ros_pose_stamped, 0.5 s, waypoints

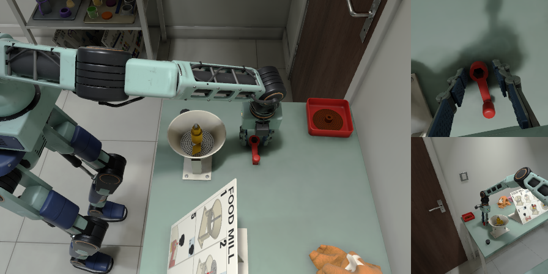R 659 79 29, -2 18 -98, 99 12 0, 49. Camera 614 -530 888, -9 57 -82, 99 14 -2
pose: {position: {x: 0.6588, y: 0.0790, z: 0.0293}, orientation: {x: -0.659, y: -0.747, z: -0.062, w: 0.068}}
gripper: {position: 0.0488}

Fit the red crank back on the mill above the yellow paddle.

pose: {position: {x: 0.6588, y: 0.0786, z: 0.0298}, orientation: {x: -0.660, y: -0.746, z: -0.062, w: 0.067}}
gripper: {position: 0.0000}
